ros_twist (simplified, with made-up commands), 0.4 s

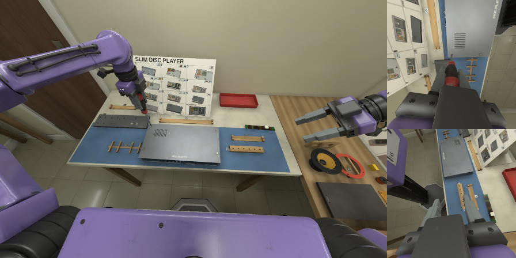R 362 -332 259, 2 70 -71, 100 -3 0, 55. L 506 236 209, 1 0 -100, -97 24 -1, 30. Base. Head 2 55. Camera 122 3 590, 57 2 -82, 4 -100 0

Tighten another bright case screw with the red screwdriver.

right_twist: {linear: {x: 0.000, y: 0.000, z: 0.000}, angular: {x: 0.00, y: 0.00, z: 0.00}}
right_gripper: {position: 0.055}
left_twist: {linear: {x: 0.004, y: 0.001, z: -0.002}, angular: {x: 0.00, y: 0.00, z: 2.23}}
left_gripper: {position: 0.021}
cmd_vel: {linear: {x: 0.000, y: 0.000}, angular: {z: 0.000}}
head: {pan: 0.00, tilt: 0.00}
